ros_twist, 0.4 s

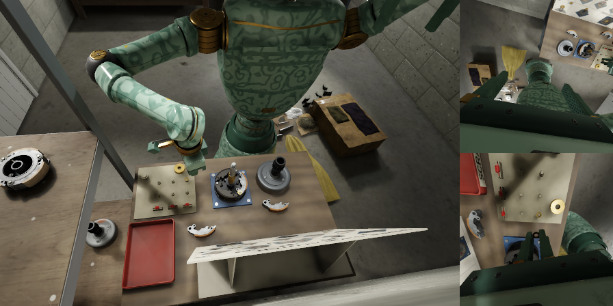R 440 -316 939, -1 0 -100, -96 -29 1, 13. L 374 139 1322, 3 -1 -100, 0 -100 1, 110. Base. Camera 781 -286 1527, -55 12 -83, 14 99 6

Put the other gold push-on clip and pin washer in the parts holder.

right_twist: {linear: {x: 0.069, y: -0.047, z: -0.096}, angular: {x: -0.01, y: 0.01, z: -0.17}}
right_gripper: {position: 0.000}
left_twist: {linear: {x: 0.000, y: 0.000, z: 0.000}, angular: {x: 0.00, y: 0.00, z: 0.00}}
left_gripper: {position: 0.110}
cmd_vel: {linear: {x: 0.000, y: 0.000}, angular: {z: 0.000}}
